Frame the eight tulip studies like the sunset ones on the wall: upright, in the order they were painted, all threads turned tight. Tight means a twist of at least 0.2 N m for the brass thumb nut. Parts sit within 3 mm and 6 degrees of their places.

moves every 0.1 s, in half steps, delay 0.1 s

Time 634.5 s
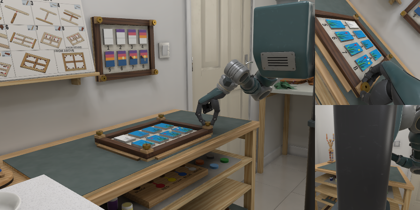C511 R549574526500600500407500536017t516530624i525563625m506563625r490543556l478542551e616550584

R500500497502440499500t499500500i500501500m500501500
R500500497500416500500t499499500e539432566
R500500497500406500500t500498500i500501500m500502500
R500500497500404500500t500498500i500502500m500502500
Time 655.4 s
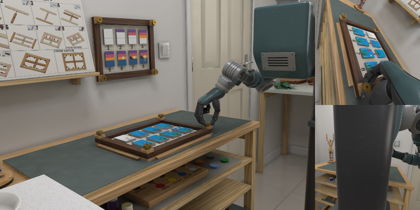C511 R549574526500600499400500502017t513531623i524562625m506565625r490540564l479539557e623544591

R500500500503570500500t508525490r500500497l500500498e460546443
R501500502502562499500t511526490r500500497l500500498
R502500503502552499500t508525490i498490496m498483492r500501497l500500498
R504500505502534499500
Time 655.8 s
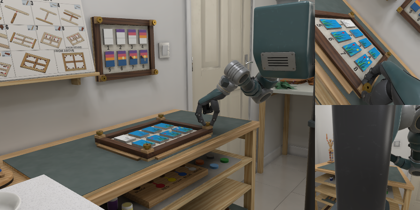C511 R548574526499600499412500548015t512532623i524558625m508566626r490540560l479539554e615554579

Ri498491496m498482492r500501498l500501498
Rt501522491i498491496m499479491r500501498
Rt496517494i498492497m499479491
Rt495511496i499494498m499483493l500501499
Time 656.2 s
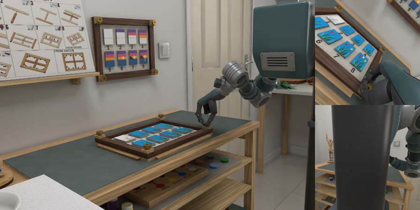C511 R547574525499600499420500560004t523540621i523555623m507565625r490541557l478540552e612557575

Rt498505498i500498499m499494498l501500500
Rt500500499i500501500m500501500r500500501l500499501
Rt500500499i500502500m500501500l500499501
Rt499499499i499501499m500501499
Rt498498500i499501499m499501499
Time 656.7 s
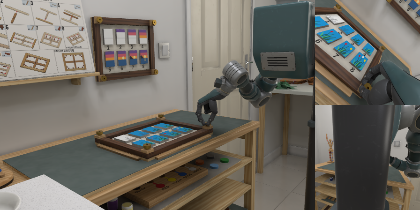C511 R548574526499600499420500561009t525539621i524558624m507568626r490541557l478540552e612557575

Rt498496500i499502499m499503499
Rt498496501
Rm500501500
Rt497498500m500498500
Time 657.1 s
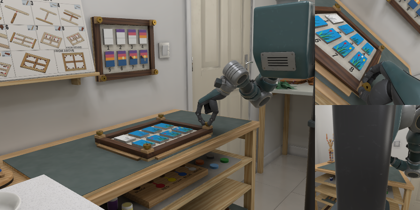C511 R548574526499600500421500561017t525535621i524563624m506571625r490541558l478540552e613556575

R503500500502494499500t497500500i499497499
R503502500502464499500t497501499
R503502500502428499500e541450575
R503500500500408500500i499496499
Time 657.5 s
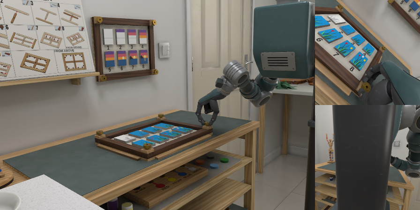C511 R548574526500600500416500554018t523532622i524563624m506569625r490541558l478540552e614555577

R503500500499404498500t498503500i499495499
R502500499499412498500
R502498499498426501500t498504500i499494499e528434554
R502498499498454501500
